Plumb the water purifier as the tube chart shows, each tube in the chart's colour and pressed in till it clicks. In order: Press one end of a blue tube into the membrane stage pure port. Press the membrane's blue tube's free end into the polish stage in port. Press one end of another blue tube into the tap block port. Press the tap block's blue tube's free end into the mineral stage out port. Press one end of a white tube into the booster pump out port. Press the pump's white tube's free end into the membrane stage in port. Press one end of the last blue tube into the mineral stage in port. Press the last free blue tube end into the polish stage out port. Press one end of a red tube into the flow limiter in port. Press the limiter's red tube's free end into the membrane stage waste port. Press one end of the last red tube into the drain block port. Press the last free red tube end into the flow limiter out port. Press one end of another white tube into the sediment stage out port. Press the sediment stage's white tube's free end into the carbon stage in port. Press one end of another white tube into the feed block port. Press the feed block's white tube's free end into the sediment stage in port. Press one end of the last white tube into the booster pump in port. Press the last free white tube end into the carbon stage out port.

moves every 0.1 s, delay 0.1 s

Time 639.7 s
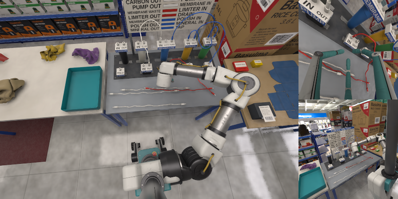C568 R534701382522577560595469505032t500478700i519511700m480511700e596614309

R522497472480485497500e530504478
R522497472480485498500
R522499472481484499500
R523499473481484499500
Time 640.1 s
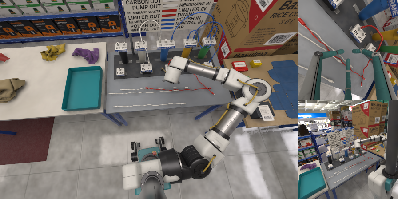C568 R540703373516588545591469528032t500478700i519511700m480511700e606616303

R523498473481483500500
R522497473481483500500
R522498473482483501500
R522499473482483502500
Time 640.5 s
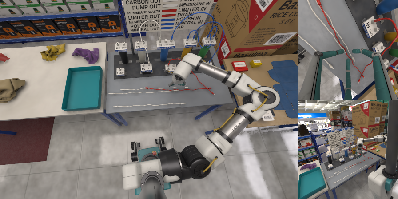C568 R548703363510596527583477550032t500478700i519511700m480511700e615621296

R522499473483483503500
R521499474484484504500
R518499477486486504500
R514499483489489503500
